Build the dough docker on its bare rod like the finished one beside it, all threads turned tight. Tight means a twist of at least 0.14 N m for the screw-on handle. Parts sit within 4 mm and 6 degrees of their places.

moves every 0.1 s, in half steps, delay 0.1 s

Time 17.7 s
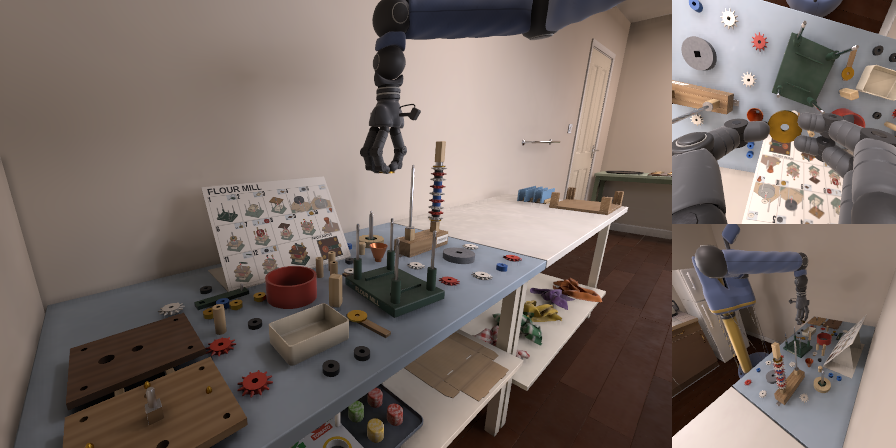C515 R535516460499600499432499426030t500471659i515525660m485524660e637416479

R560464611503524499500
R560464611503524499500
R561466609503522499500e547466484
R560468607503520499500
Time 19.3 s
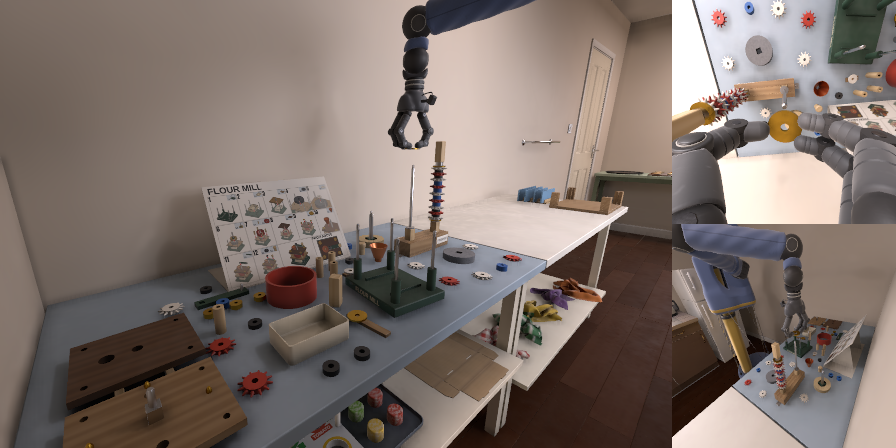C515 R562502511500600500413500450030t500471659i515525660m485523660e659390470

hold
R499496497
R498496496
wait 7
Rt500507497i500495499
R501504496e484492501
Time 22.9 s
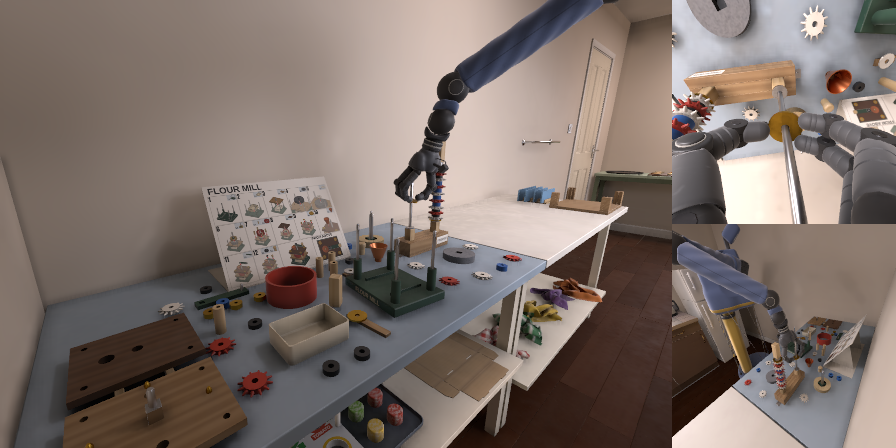C515 R563548509475595520414488450031t500472658i515526660m485524661e671400469

R499584494
R498568496e466540518
R499550497t500504498e474532514
R499532497e480526511
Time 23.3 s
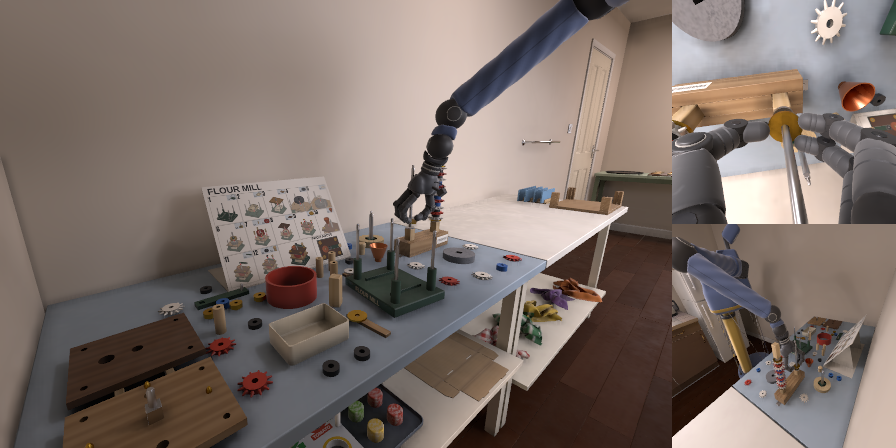C515 R563565509475595520415488449031t500472658i515526660m485524661e664408472

R499514497
R499506497t500502499i500498500m500499499
Rt500501500i500500501m500500499
Rt500499500i500502500m500501499
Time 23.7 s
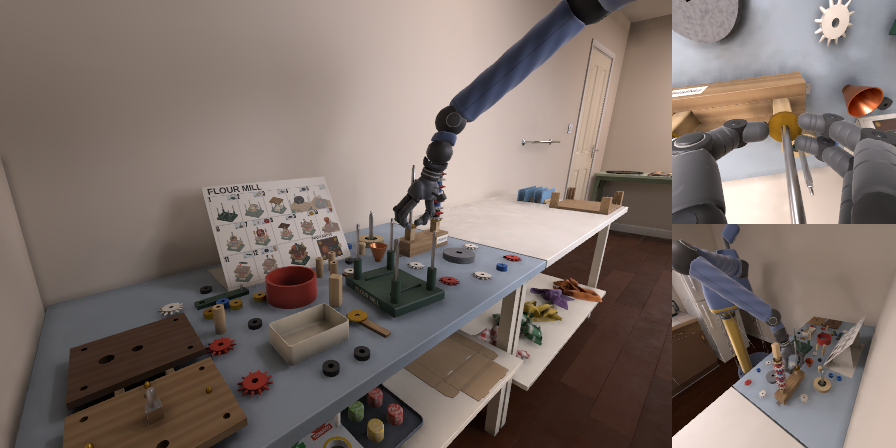C515 R563567509475594521415488449031t500471658i515525660m485525661e663410473

Rt500497500i500503500m500503499
Rt500495500i500504500m500504500
Rt500492501i500508500m500510500
Rt500495501i500506500
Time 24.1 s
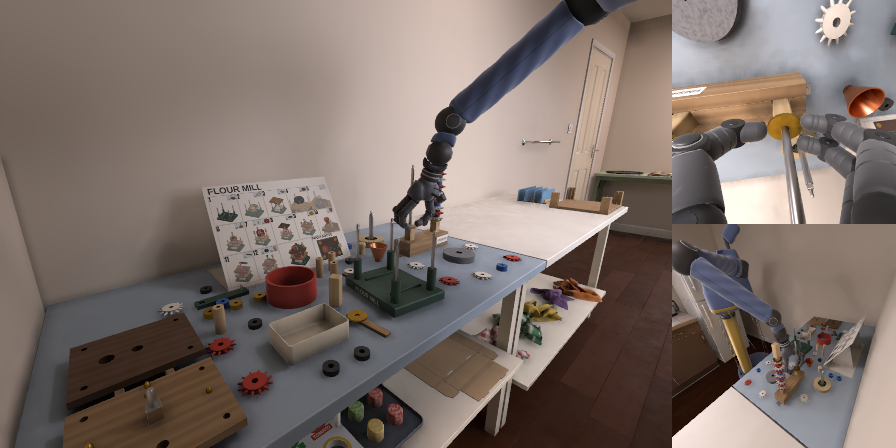C515 R563568509475595521415488449038t500468658i515529660m485528661e663410474

Rm500506499
Rm500502499
hold
hold
R503486492
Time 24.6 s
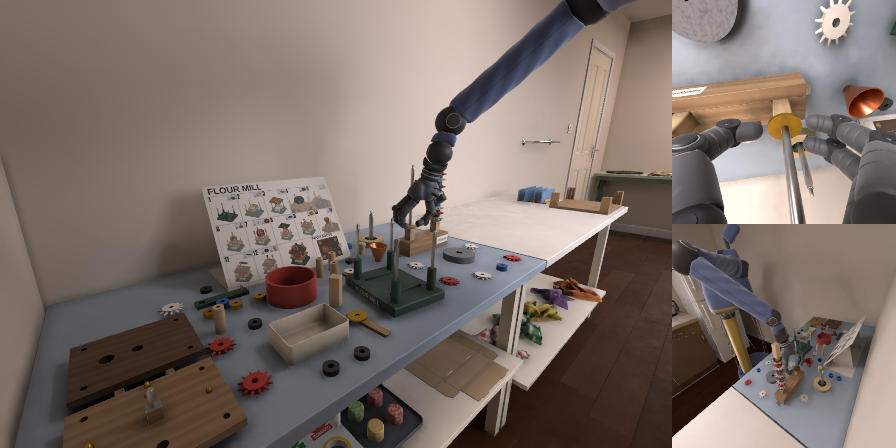C515 R563568509475594521415488449048t500463659i515534660m485535660e663410473

R507476483
R518480466
R528490452t500499502i500502502m500501502
R535494439498502499500e524494490
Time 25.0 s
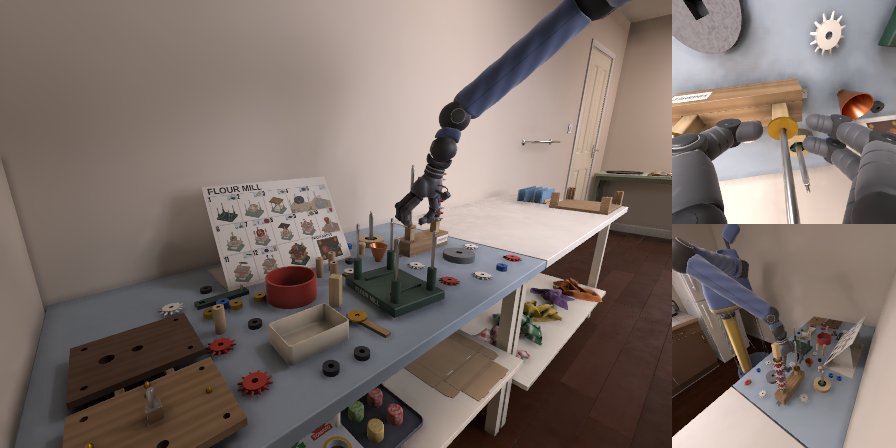C515 R566565504475594521415488449048t500463659i515534660m485535660e666408472

R534494436497502498500e521494490
R528496444493506495500m500500501e508496496
R516498452488508492500e487502505
R494504459488510489500
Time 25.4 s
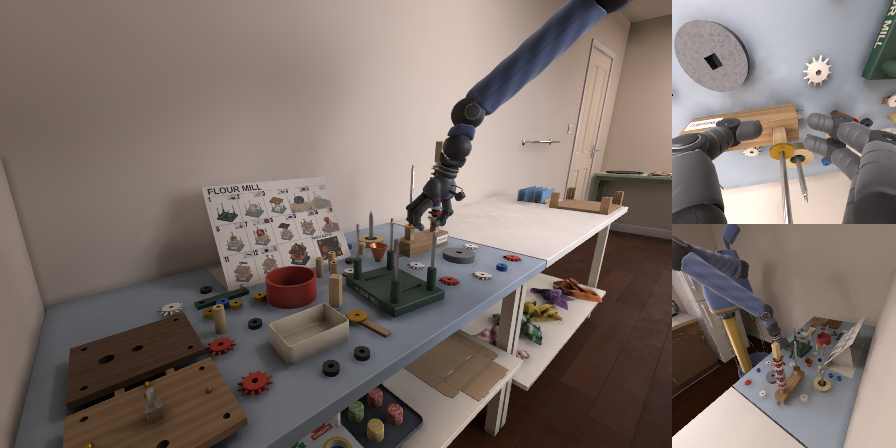C515 R573564492477596519413489453051t500462661i515536662m485536662e671405470

R473508462486512488500
R457514456482516483500
R452518450481520482500
R454526447482520480500
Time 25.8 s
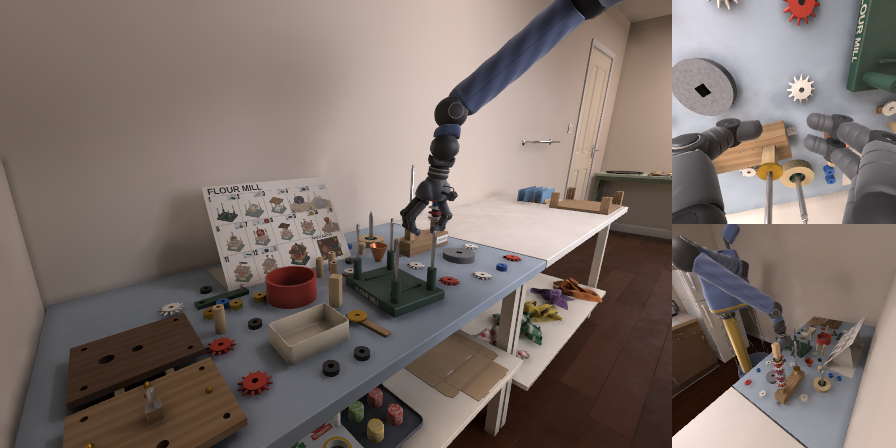C515 R567567483488599509407492463051t500463661i515536662m485536662e661407474

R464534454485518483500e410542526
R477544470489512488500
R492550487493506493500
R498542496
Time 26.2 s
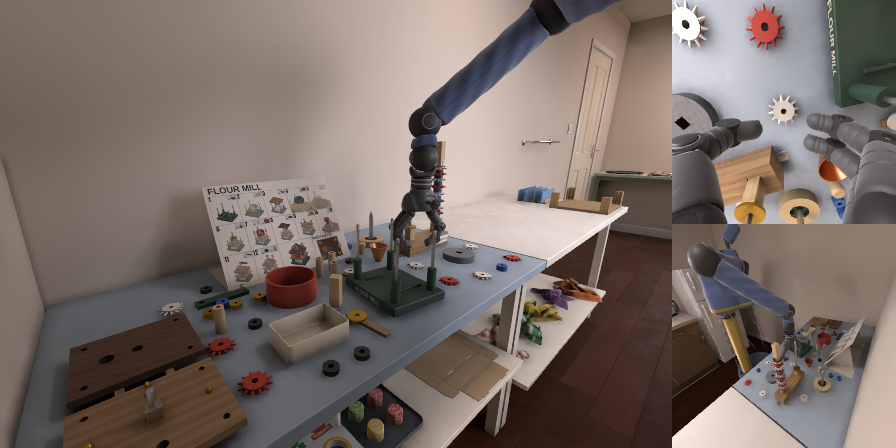C515 R561576476499600500403499474051t500463661i515536662m485536662e643414478

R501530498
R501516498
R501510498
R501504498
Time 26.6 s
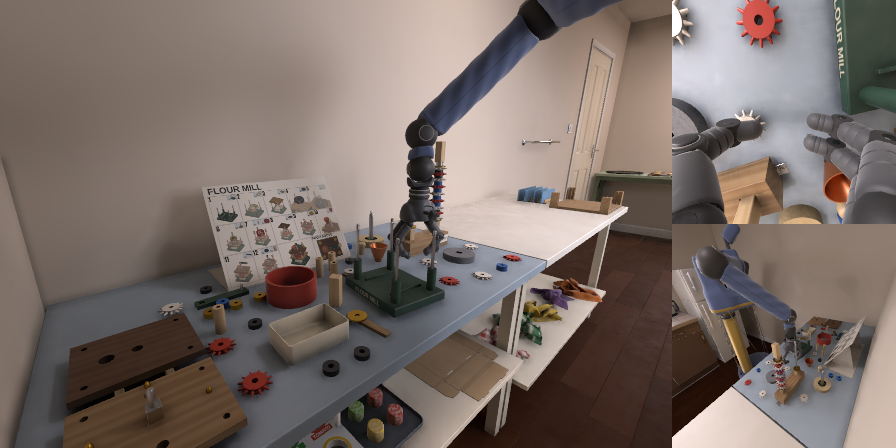C515 R561582475500600499403500474051t500463661i515536662m485536662e637417479

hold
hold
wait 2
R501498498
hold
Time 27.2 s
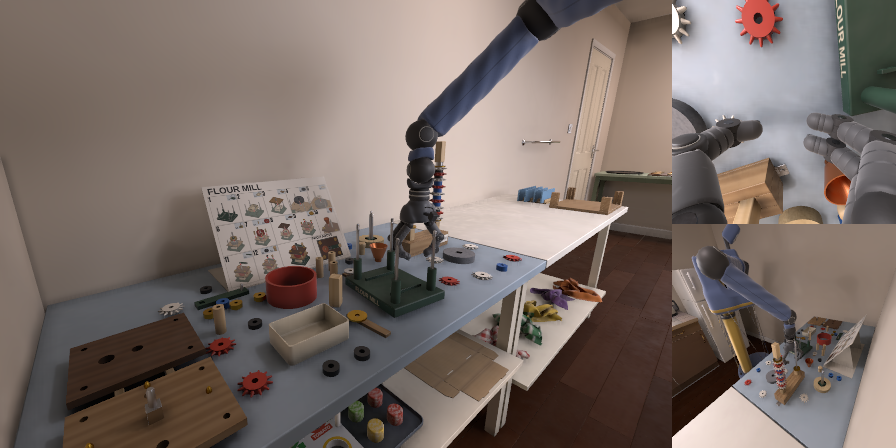C515 R561583475500600500403500474051t500463661i515536662m485536662e636417480

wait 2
R510494507500492500500
R520492514500480500500
R525490520500466500500e511492498
R525490520500454500500e511490498
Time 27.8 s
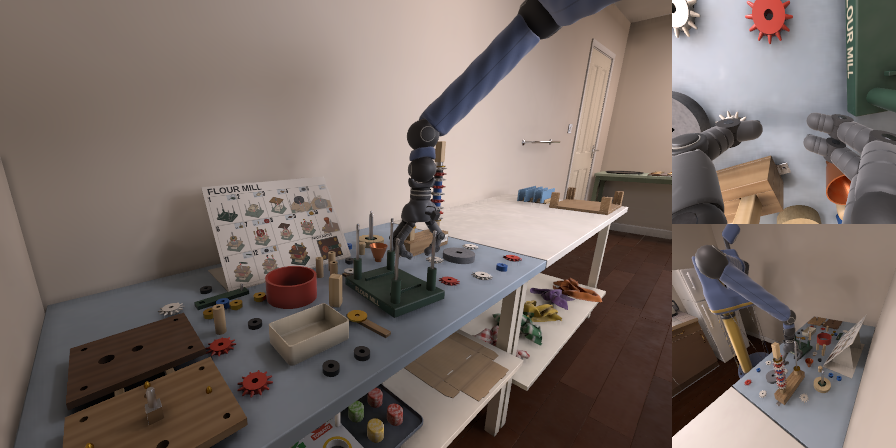C515 R563582477500600499405500468051t500463661i515536662m485536662e638416479

R530488520502444501500
R532488520502436501500
R534488518500432500500
R534490518500434500500e502480497
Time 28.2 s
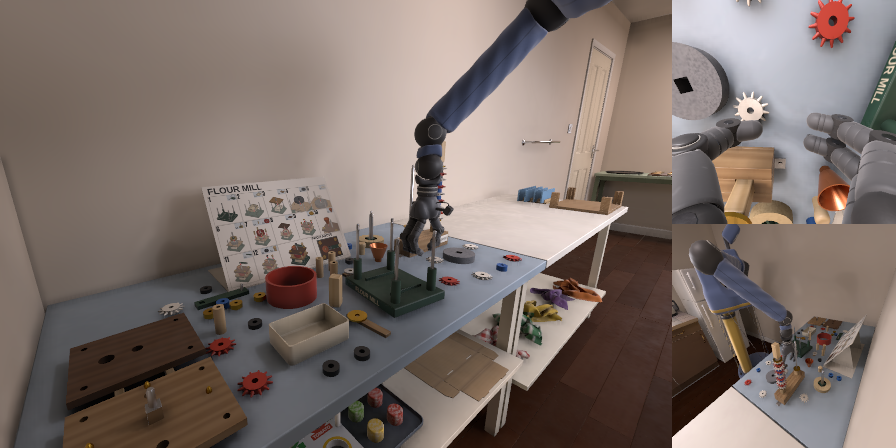C515 R569581482499600500425500433051t500463661i515536662m485536662e641411478

R535492519500440500500e502484497
R535494517500448500500e499484497
R530498513500458500500e498488499
R524504511500470500500
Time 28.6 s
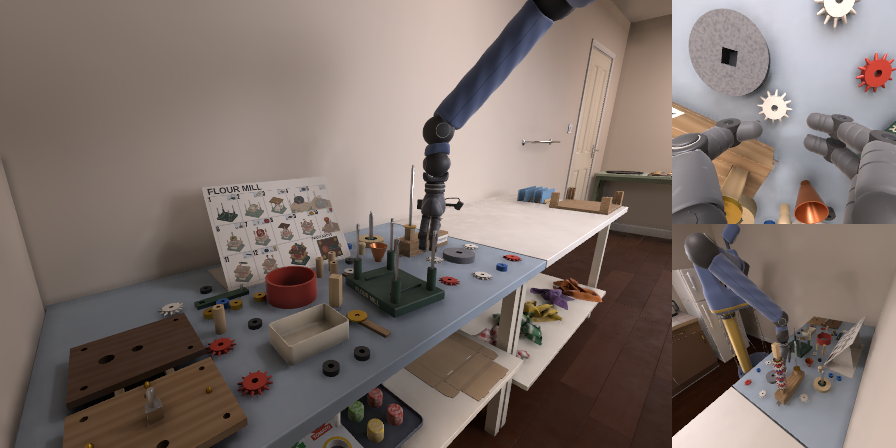C515 R576579486500600500462500408051t500463661i515536662m485536662e642406477

R514510507
R506512502
R501510498502500501500
R499506497
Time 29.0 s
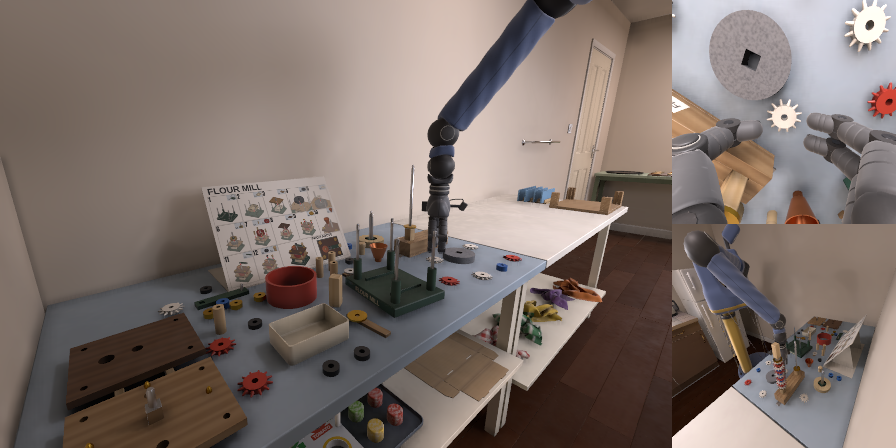C515 R579582488500600499474499403051t500463661i515536662m485536662e642405477

R499502497
hold
R501498498
hold
hold
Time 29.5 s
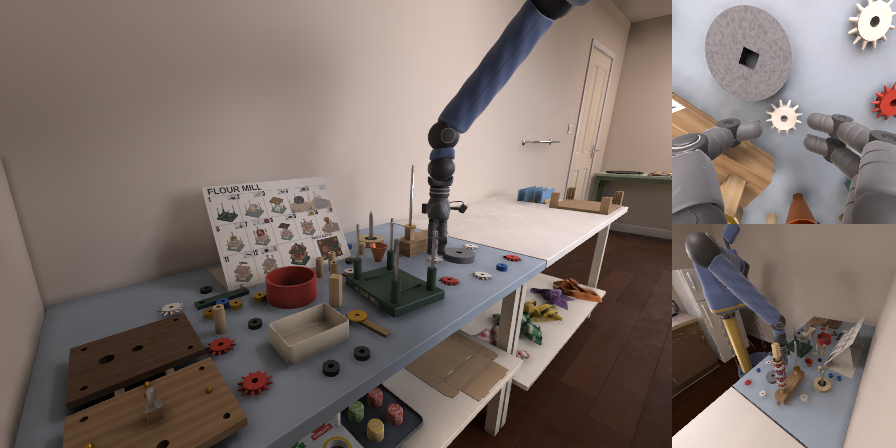C515 R579583488499600500475500403051t500463661i515536662m485536662e641406478

hold
R501508498t500501498i500499499m500499498
R501520498
R501528498t500501499
R500528500
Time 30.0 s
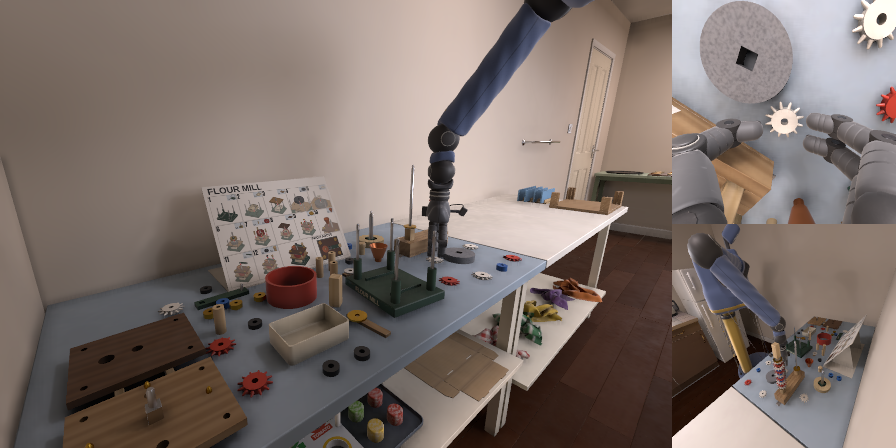C515 R579586488499600500474500403049t500464659i515535661m485535661e640407478

R500524500500498500500
R501516498
R502508497
R501502498
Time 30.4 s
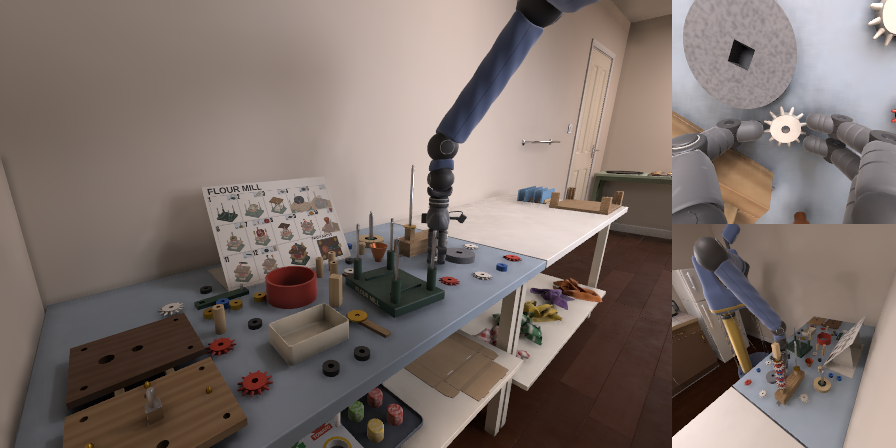C515 R580591488500600500475500403049t500464659i515535661m485535660e636410479

hold
hold
R499498497t500504499i500496499m500496499
Ri500495499m500495499
hold
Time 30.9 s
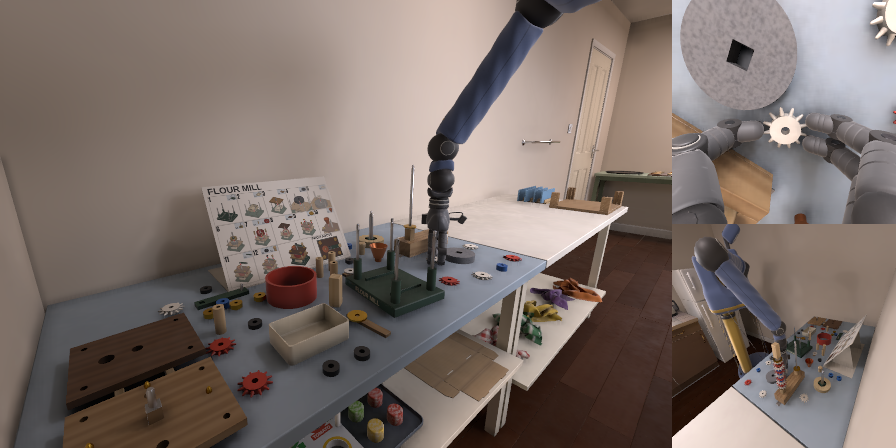C515 R579592488499600500475500403045t500466659i515533661m485533660e635410479

Rt500497500i500495499m500495500
Ri500495500
Ri500495500m500495500
Rt500503499i500499499m500499499
hold
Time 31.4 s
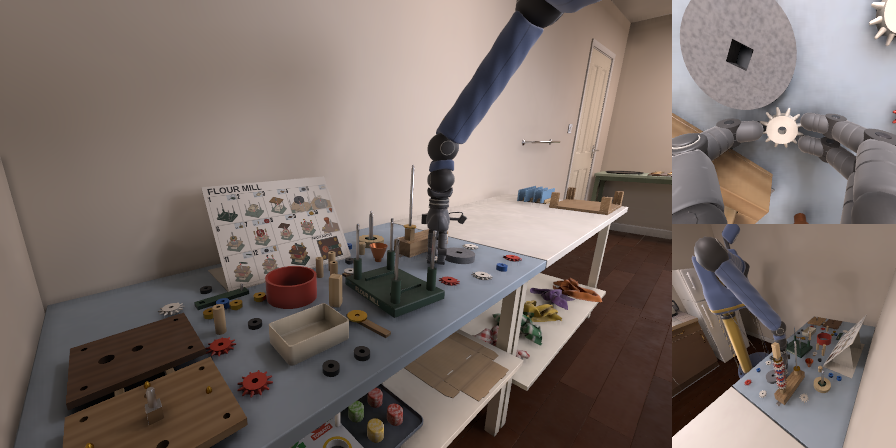C515 R579591488499600500475500403042t500463659i515528660m485528660e635410479

Rt500505499i500499499m500499499
Ri500498500
Rt500504499i500497500m500497500
Rt500504499i500496500m500496500
Rt500505499
Rt500504500
R501498498
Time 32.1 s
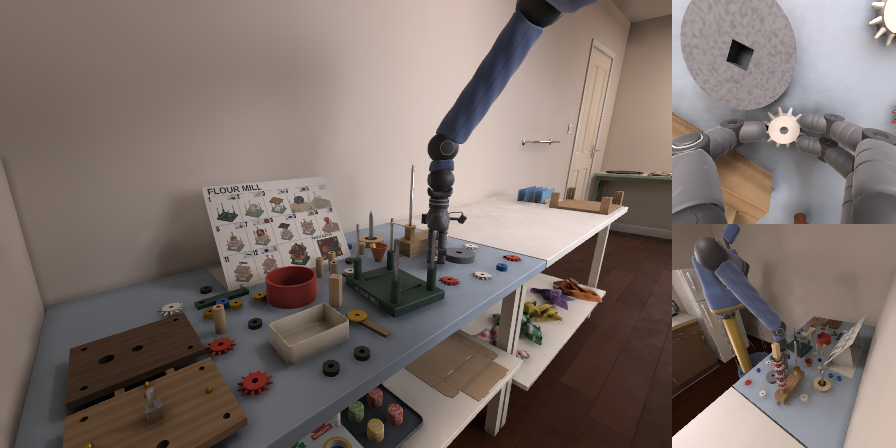C515 R579591488499600500475500403036t500468658i515526660m485526660e635410479

R501496498
R501494498
R499488497
R499468497e514494497
R499446497501502498500e531486494
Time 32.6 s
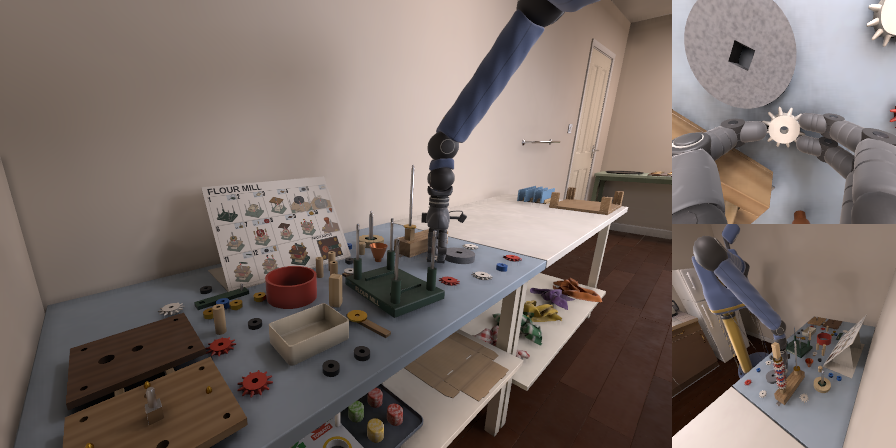C515 R579589488499600500475500403036t500468659i515526660m485526660e637408478

R498424499500506500500
R491408499500512500500
R484390499500520500500
R478378497498528499500e547460481
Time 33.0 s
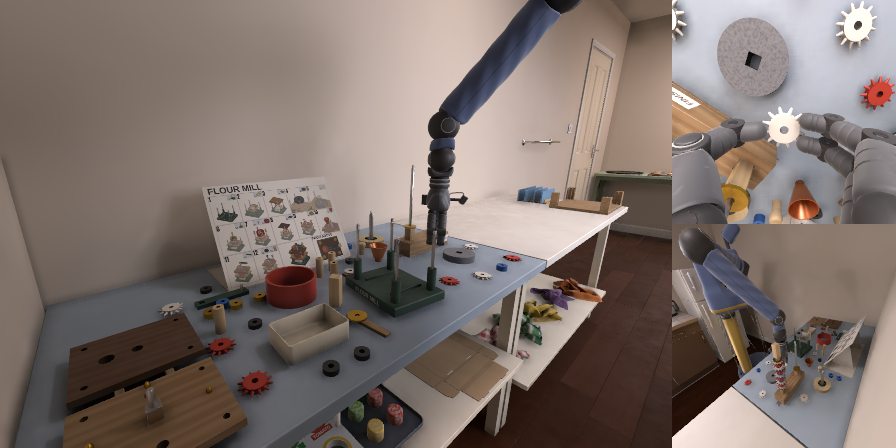C515 R578573488499600500469500405036t500468659i515526660m485526660e645402476

R472370498498534499500e544468482
R467368499498536499500e534466482
R461368500498538499500e522470486
R457370502498540499500e512476489
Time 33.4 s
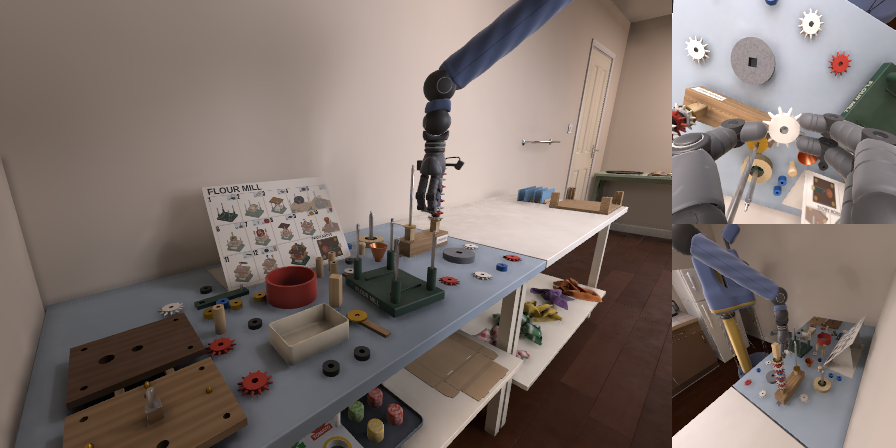C515 R572546488499600500447500415036t500468659i515526660m485526660e656393471

R454372507500542500500e503478492
R456376518501540498500e496480495
R466384540498536499500e487484498
R474396560498532499500e483486500
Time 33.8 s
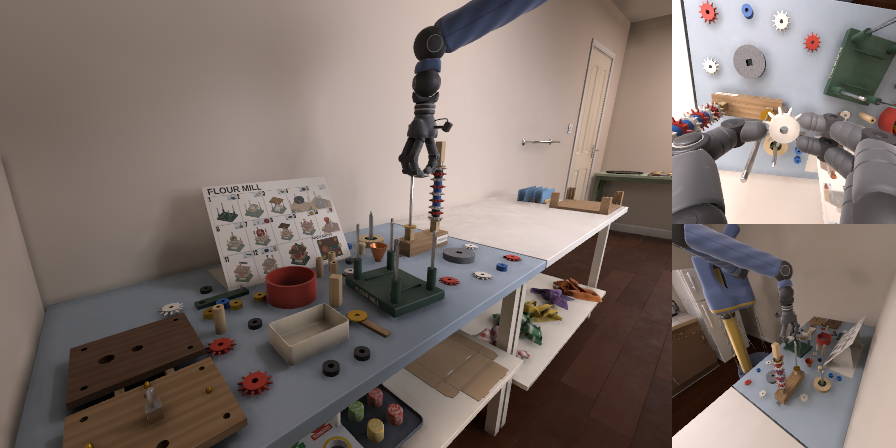C515 R563517493500600500423500436036t500468659i515526660m485526660e660385468

R484416574498526499500
R492438575500520500500
R498462559500514500500
R500478539500508500500e473484501
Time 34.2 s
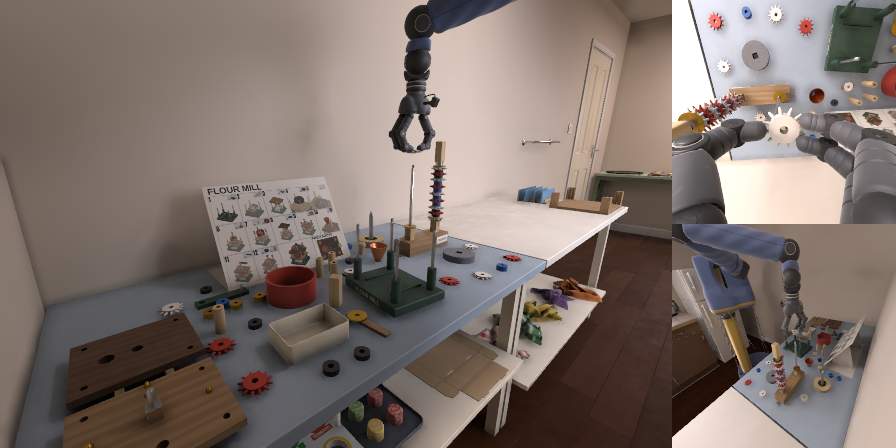C515 R561504507500600500414499448036t500468659i515526660m485526660e658383468

R501488523e472476498
R501490513e475478497
R501492506e482490502
hold
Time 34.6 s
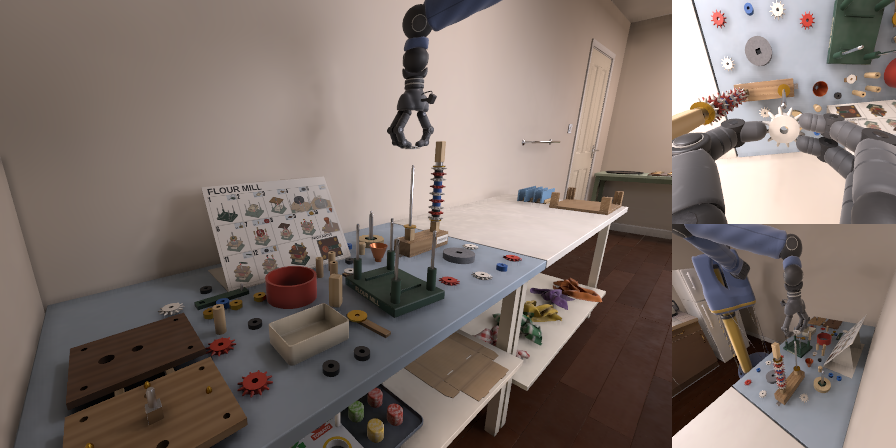C515 R561501511500600499413499450036t500468659i515526660m485526660e655378467

hold
hold
hold
hold
hold
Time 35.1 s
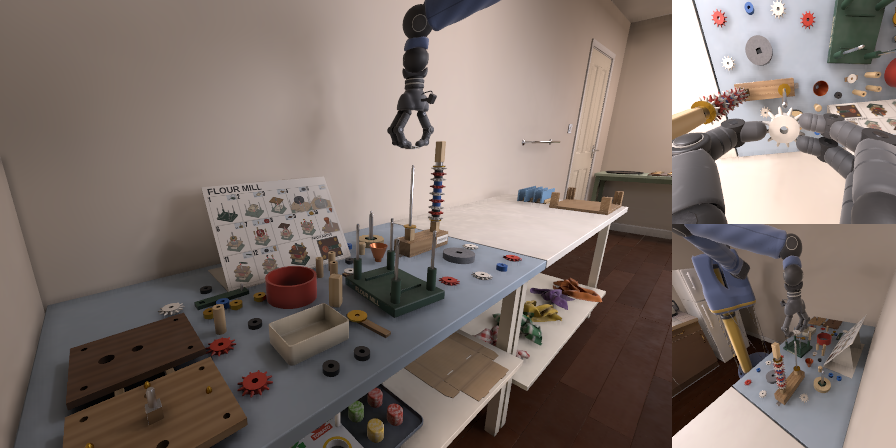C515 R561501512500600500413500450036t500468659i515526660m485526660e655377466

hold
hold
R499498497
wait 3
R501512491
R503530488503500499500
R505542486
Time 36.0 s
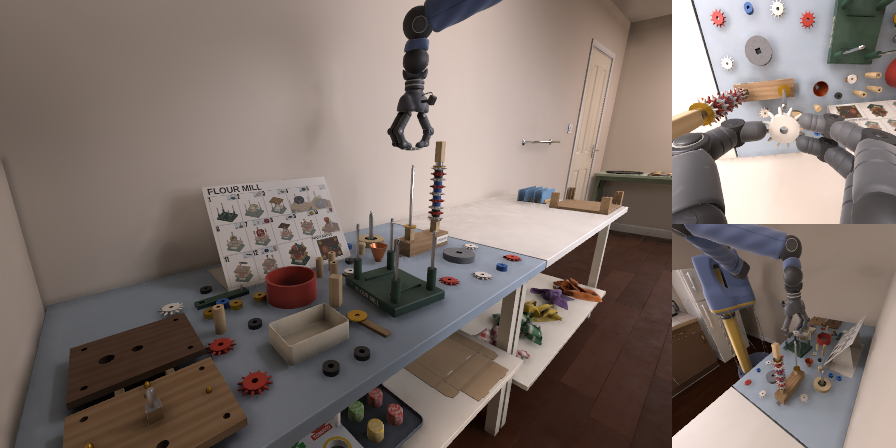C515 R562504511500600500413500450036t500468659i515526660m485526660e655377467

R506544487503500499500
R505540489503502499500
R501532491
R502526494
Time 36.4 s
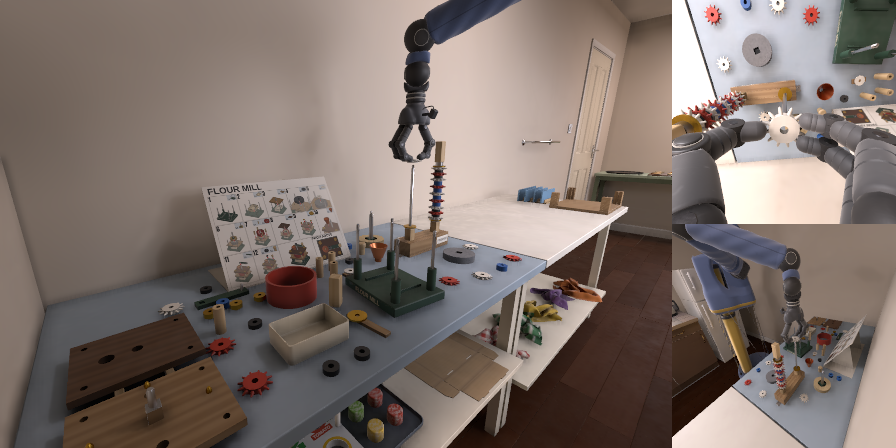C515 R562513509500600502413501451036t500468659i515526660m485526660e654380468

R501522496
R502520497
R501518498
R499512497
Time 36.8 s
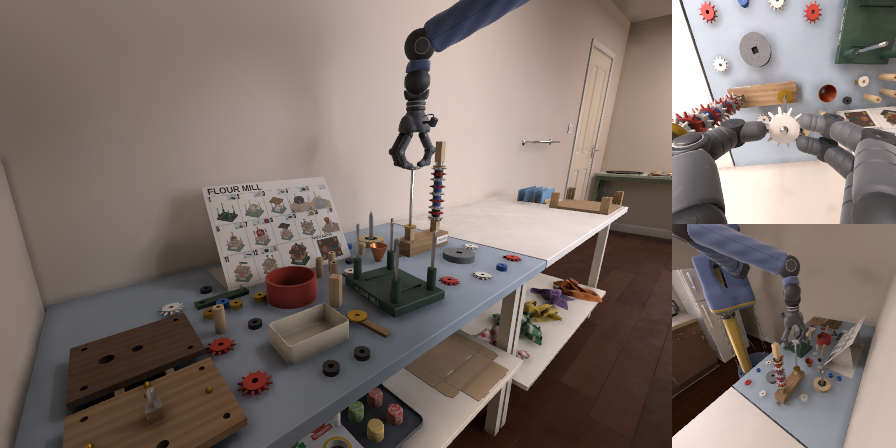C515 R563518509500600502413501451036t500468659i515526660m485526660e653382469

R499508497503498502500
R502506497511498512500
R503504495519500522500e565516486
R505500493524500529500
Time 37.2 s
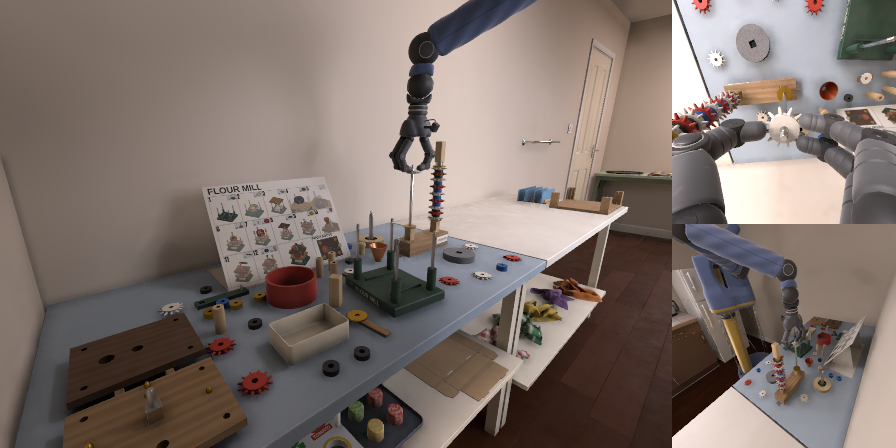C515 R563521509495600507413499450036t500468659i515526660m485526660e656383469

R505498493523500530500
R502500497523500530500
R499504497522500527500
R499514497508500513500
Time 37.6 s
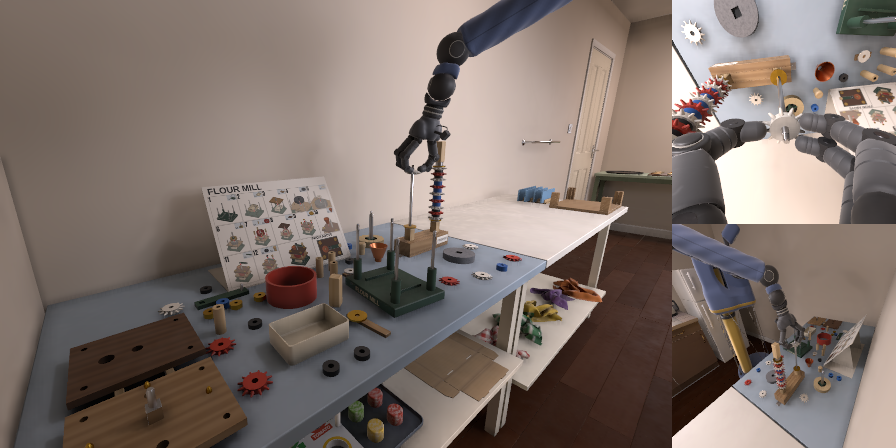C515 R563521509473593524415489449035t500468659i515527660m485524659e678387462

R498528499494500498500
R494550498492498494500
R496570499e470540526
R499582497e473550525
